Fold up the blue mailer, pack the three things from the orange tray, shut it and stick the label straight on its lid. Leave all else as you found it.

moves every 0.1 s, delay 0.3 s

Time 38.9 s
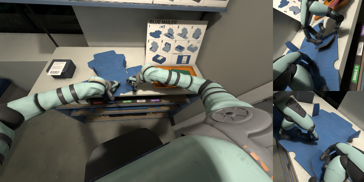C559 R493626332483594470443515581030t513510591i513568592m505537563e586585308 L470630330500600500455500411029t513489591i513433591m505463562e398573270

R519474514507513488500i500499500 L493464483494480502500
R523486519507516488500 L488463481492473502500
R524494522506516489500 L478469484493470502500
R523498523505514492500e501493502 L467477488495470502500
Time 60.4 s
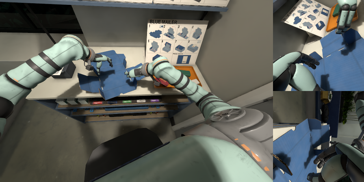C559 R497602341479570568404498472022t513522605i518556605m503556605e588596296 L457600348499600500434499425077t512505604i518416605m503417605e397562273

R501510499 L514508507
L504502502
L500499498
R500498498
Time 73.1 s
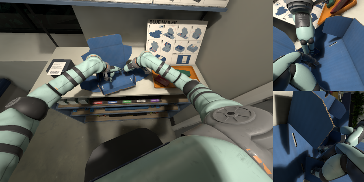C559 R486621370482578560408508462000t513534603i518544606m505543604e572591311 L468624354499600500434500425077t512505605i518416605m503416605e412575277

L483471468511510512500t500491499i500512500m500512500
L484485460515514516500t500490500i500512500m500512500
L484492456517517517500t500489500i500508500m500511500
L484494456517517517500t500489500i500505500m500505500
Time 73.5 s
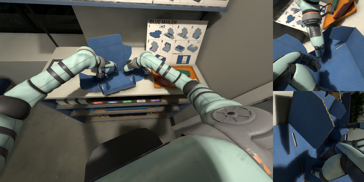C559 R486622370482578560408507462000t513534603i518544606m505543604e572591311 L462608349494600507432501426053t513494605i517430605m503429605e401568274

L486495462515515515500t500499500
L489496470511512513500t501491498i500509498m500505499
L494498483506507508500t500498500i500502500m500502500
Lt500493499i500504499m500503499
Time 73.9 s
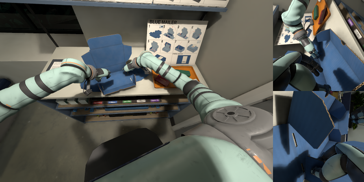C559 R486622370482578560408508462000t513534603i518544606m505543604e572591311 L455603332476590536417500444028t513482605i517441605m503442605e386567262

Lt501486497i500507498m500504499
L500499500t500500501i500499500m500499500
L499501500500501500500t500504501i500495501
L498509500500502500500
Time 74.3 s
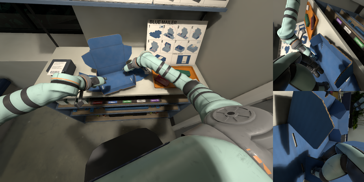C559 R486622370482578560408508462000t513534603i518544606m505542604e572591311 L451602324470582549412496454020t513477604i517446605m503444605e381567256

L496518500500504500500
L496521500499504500500
L497520500499503500500
Rt502526487i498479489 L499517500500502500500
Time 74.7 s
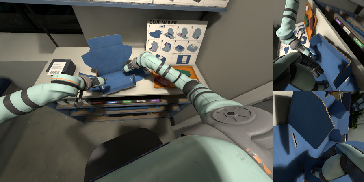C559 R486622370482578560408508462000t513534603i518544606m505542604e572591311 L451604325471582549411495455020t513476604i517444605m503444605e381567255

L500512500
L500506499
hold
hold
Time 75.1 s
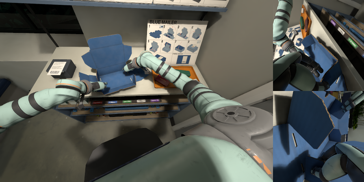C559 R486622370482578560408508462000t513534603i518544606m505542604e572591311 L450612325473583550409495459022t513477604i517443605m503444605e381572253

Lt500497500i500502500m500502500
Lt500495500i500504500m500504500
Lm500504500
Lt500496500i500504500m500504500
Lt500496500i500504500m500505500
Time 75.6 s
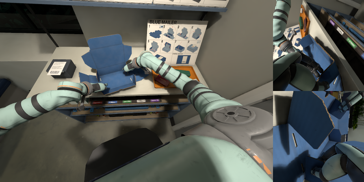C559 R486622370482578560408508462000t512534603i518544606m505542604e572591311 L450614324473582550409495459020t513476604i517444605m503444605e381573252

Lt500496500i500504500
Lt500496500i500504500m500505500
Lt500496500i500504500m500505500
Lt499496500i500505500m500505500
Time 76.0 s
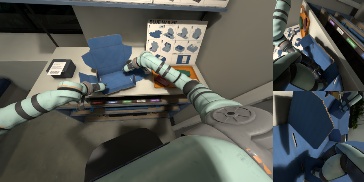C559 R486622370482578560408508462000t512534603i518544606m505542604e572591311 L450614325473582550409495459009t513471604i517449605m503450605e381573252

Lt499496500i500505500m500505500
L500500502498500499500t499500500m500502500
L499500509491500496500t501489496i500506497m500503498
L497501516483500493500t503478490i499512494m500505496
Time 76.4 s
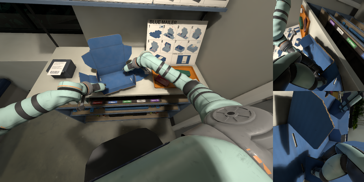C559 R486622370482578560408508462000t512534603i518544606m505542604e572591311 L450614325473582550409495459001t513468605i518453606m503455605e381573252

L496502522479500491500t504470484i499516491m501508495
R501504501499499500500 L495503524477500490500
R501504501500497500500 L495505520479500491500m501510495
R501504502502495501500 L495507516482500492500
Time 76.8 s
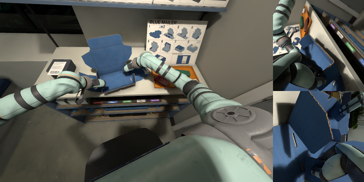C559 R486622370482578560408508462000t512534603i518544606m505542604e572591311 L449615329479591535408494460000t512466604i517456605m503456605e382568257

R502504502503493501500 L494509514483500493500
R502505502503493501500 L494509512484500493500
R502505501507493503500 L497506508490500496500
R503506501511493506500 L499503503
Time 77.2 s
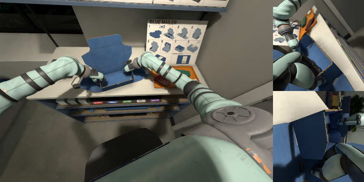C559 R487622370477576561410507458000t512534603i518544606m505542604e573591311 L447617336492600505408494462000t512466604i516457604m505455605e388563266

R502505500513495508500
R501505499513498508500 Lt506473485m499512493
R500504499512500507500
R500503500510501505500
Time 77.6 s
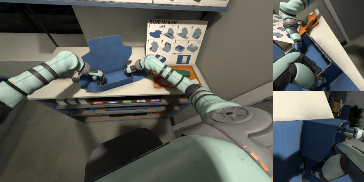C559 R488622370466565568414507450000t512534603i518544606m505543604e575594307 L446619338497600493407494463000t512466604i516457604m506455605e394564270

R500503500505500503500 Li500514493m503510494
R500503500502500501500
hold
hold
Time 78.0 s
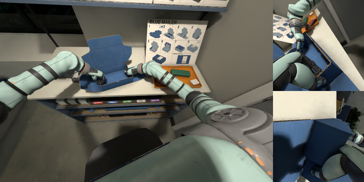C559 R488622370460550577413507451000t512534604i518544606m505543605e577599301 L446619338497600493407494463000t512466604i516457604m501456605e394564271

hold
R500504499506500502500
R500505499509500504500
R500505499507500503500t504526486
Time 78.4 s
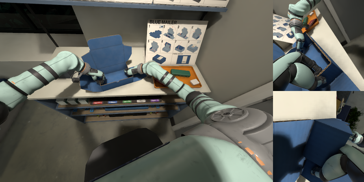C559 R488622370461551577413507451000t512534604i518544606m505543605e577599300 L446619338497600493407494463000t512466604i518457604m502456605e394564270

hold
hold
hold
R502507496504499501500
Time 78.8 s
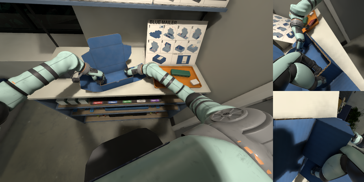C559 R488621371460546579413507452000t513534604i518544606m505543605e578601299 L446619338497600493407494463000t512466604i518457604m502456605e394564271

R502508495503499501500
hold
hold
hold
Lt503485494i499507497m501506497
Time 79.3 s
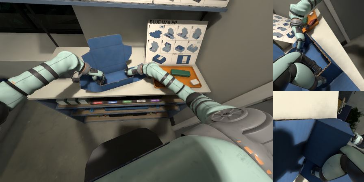C559 R488622370460548578413507451000t513534604i518544606m505543605e578600299 L446619338497600493407494463000t512466604i518457604m502456605e394564271

Lt501500500i500501500m500501500
Lt500501500i500499500m500499500
Lt500501500i500498500m500498500
Lt500501500i500498500m500497500
Lt500502500i500497500m500497500
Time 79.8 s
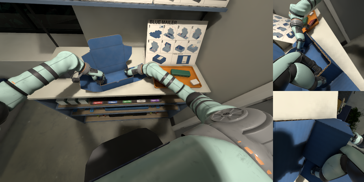C559 R488622370460548578413508451000t513534604i518544606m505543605e578600299 L446619338497600493407494463000t512467604i517457604m502455605e394564271

Lt500508500i500490501m500491500
Lt501514500i500485501m501486500
Lt501516500i500482501m501487500
Li500488500m501488500
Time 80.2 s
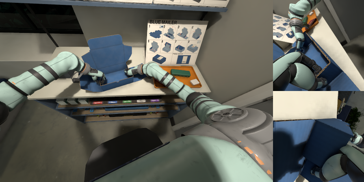C559 R488622370460548578413508451000t513534604i518544606m505543605e578600299 L446619338496600493407494463004t512469604i518454604m502453605e394564270

hold
hold
hold
hold
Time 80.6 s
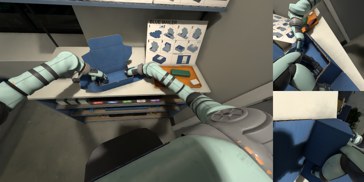C559 R488622370460548578413508451000t513534604i518544606m505543605e578600299 L446619338496600493407494463035t513485605i518436606m503438605e394564270

L501494499501499500500
L501484497503499501500
L501473496504499501500
L500465497503500501500
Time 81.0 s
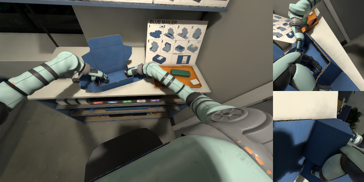C559 R488622370460548578413508451000t513534604i518544606m505543605e578600299 L447619338496600493407494463040t513487604i518434605m503434605e394564270

L494463497505500500500
L483464496509499499500
L469476494516498498500
L456495491523497496500
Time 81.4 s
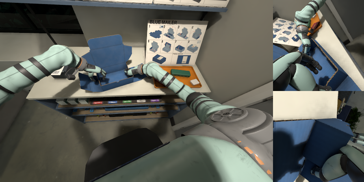C559 R488622370460548578413508451000t513534604i518544606m505543605e578600299 L446607337495600499408495462040t513487604i518434605m503434605e390559269

L448509490527497495500
L447514490528497496500
L453513491525497497500
R502507497 L463510493520498497500
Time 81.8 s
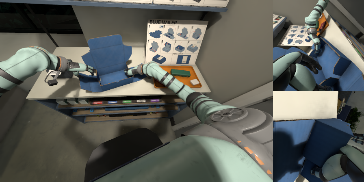C559 R488622370460548578413507451000t513534604i518544606m505543605e578600299 L431600335499596527409511459041t513487604i518434605m503434605e378558255

L475507496514498498500
L489504499
hold
hold
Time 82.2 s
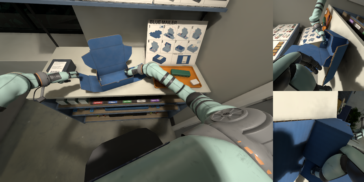C559 R488622370460548578413508451000t513534604i518544606m505543605e579600299 L412604333503582558412529463041t513487604i518434605m503434605e371570232

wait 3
L502499500
L503499500
hold
hold
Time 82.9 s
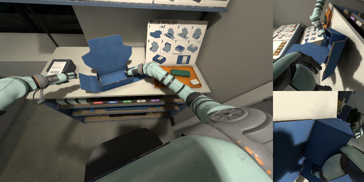C559 R488622370460548578413508451000t513534604i518544606m505543605e578600299 L411605333503580560412531463041t513487604i518434605m503434605e371573229

hold
L501512499502500497500
L502525498504500493500
L507522501504499492500
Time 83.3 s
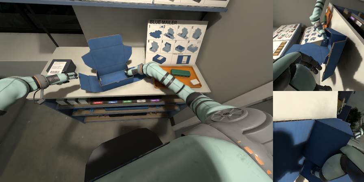C559 R488622370460548578413508451000t513534604i518544606m505543605e578600299 L411605333503580560412531463041t513487604i518434605m503434605e371573229

L515513505503499492500
L523502508503500493500
L527493511504500493500e509510510
L529489512504500491500i501498500
